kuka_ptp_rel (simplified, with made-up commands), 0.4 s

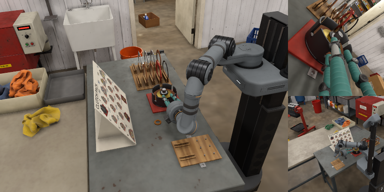R joints -1 -44 79 87 -76 105 48, 481 -15 963, 0 -97 -23, 0 -23 97, 35. Torso joints 852. Base. Camera 771 960 1753, -13 -79 -60, -98 21 -6

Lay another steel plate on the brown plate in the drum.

PTP_REL {A1 6.15, A2 -5.26, A3 -16.95, A4 11.18, A5 1.01, A6 -0.84, A7 5.40}
GRIP(32.4)
